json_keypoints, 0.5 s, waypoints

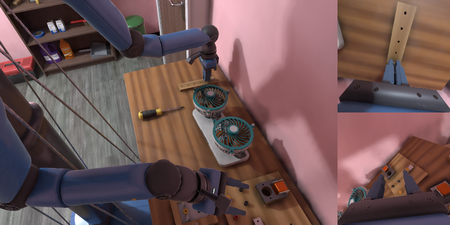R 469 -257 186, 79 -8 -60, -35 -86 -36, 51. L 525 356 39, 0 0 -100, -14 99 0, 8. Base. Camera 319 -440 768, 1 64 -76, 99 -11 -8
{"right": {"points": [373.6, -247.5, 258.6, 481.2, -226.0, 198.6, 456.1, -287.3, 173.4]}, "left": {"points": [525.2, 356.6, 158.6, 523.3, 370.0, 38.6, 527.1, 342.6, 38.7]}, "base": [0.0, 0.0, 0.000]}

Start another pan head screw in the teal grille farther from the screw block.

{"right": {"points": [373.5, -247.6, 258.6, 481.2, -226.1, 198.6, 456.1, -287.3, 173.4]}, "left": {"points": [515.4, 288.1, 227.9, 509.4, 295.7, 107.9, 521.3, 279.6, 108.0]}, "base": [0.0, -0.1, 0.000]}
